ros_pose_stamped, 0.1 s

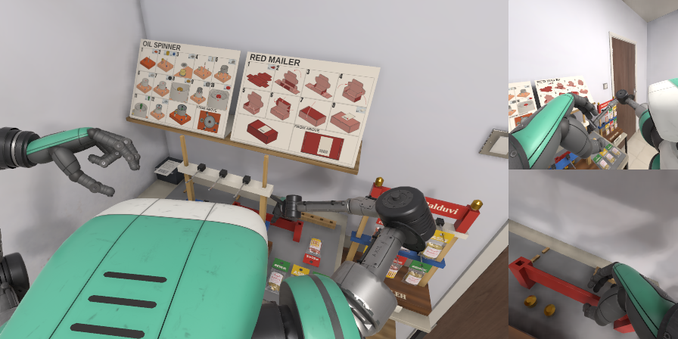R 567 -263 92, 17 30 -94, 87 -49 0, 28, tips 15 25 124, 24 69 125, 6 68 125, -9 40 66, -22 39 59. L 256 108 556, -29 -69 -66, -52 69 -50, 43, tips 15 -18 125, 24 -76 126, 7 -76 126, -10 -40 66, -21 -39 59. Base. Camera -133 -67 841, 80 -12 -59, -13 -99 3
right_pose: {position: {x: 0.5672, y: -0.2634, z: 0.0915}, orientation: {x: -0.850, y: -0.498, z: -0.151, w: 0.088}}
right_gripper: {position: 0.0285}
right_thumb: {thumb_x: 0.0150, thumb_y: 0.0251, thumb_z: 0.1240}
right_index: {index_x: 0.0235, index_y: 0.0686, index_z: 0.1250}
right_middle: {middle_x: 0.0063, middle_y: 0.0684, middle_z: 0.1253}
right_ring: {ring_x: -0.0094, ring_y: 0.0402, ring_z: 0.0657}
right_little: {little_x: -0.0216, little_y: 0.0394, little_z: 0.0592}
left_pose: {position: {x: 0.2563, y: 0.1085, z: 0.5560}, orientation: {x: 0.200, y: -0.889, z: 0.337, w: 0.237}}
left_gripper: {position: 0.0433}
left_thumb: {thumb_x: 0.0150, thumb_y: -0.0177, thumb_z: 0.1245}
left_index: {index_x: 0.0237, index_y: -0.0759, index_z: 0.1256}
left_middle: {middle_x: 0.0067, middle_y: -0.0761, middle_z: 0.1256}
left_ring: {ring_x: -0.0099, ring_y: -0.0400, ring_z: 0.0658}
left_little: {little_x: -0.0210, little_y: -0.0391, little_z: 0.0595}
base: {forward: 0.0000, left: 0.0000, turn_left: 0.000}

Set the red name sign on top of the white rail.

right_pose: {position: {x: 0.5669, y: -0.2635, z: 0.0825}, orientation: {x: -0.850, y: -0.497, z: -0.152, w: 0.088}}
right_gripper: {position: 0.0282}
right_thumb: {thumb_x: 0.0150, thumb_y: 0.0258, thumb_z: 0.1241}
right_index: {index_x: 0.0236, index_y: 0.0682, index_z: 0.1251}
right_middle: {middle_x: 0.0063, middle_y: 0.0680, middle_z: 0.1250}
right_ring: {ring_x: -0.0094, ring_y: 0.0402, ring_z: 0.0658}
right_little: {little_x: -0.0215, little_y: 0.0395, little_z: 0.0592}
left_pose: {position: {x: 0.2558, y: 0.1083, z: 0.5559}, orientation: {x: 0.200, y: -0.889, z: 0.337, w: 0.237}}
left_thumb: {thumb_x: 0.0150, thumb_y: -0.0179, thumb_z: 0.1245}
left_index: {index_x: 0.0237, index_y: -0.0755, index_z: 0.1256}
left_middle: {middle_x: 0.0067, middle_y: -0.0762, middle_z: 0.1256}
left_ring: {ring_x: -0.0100, ring_y: -0.0401, ring_z: 0.0652}
left_little: {little_x: -0.0207, little_y: -0.0392, little_z: 0.0596}
base: {forward: 0.0000, left: 0.0001, turn_left: 0.000}
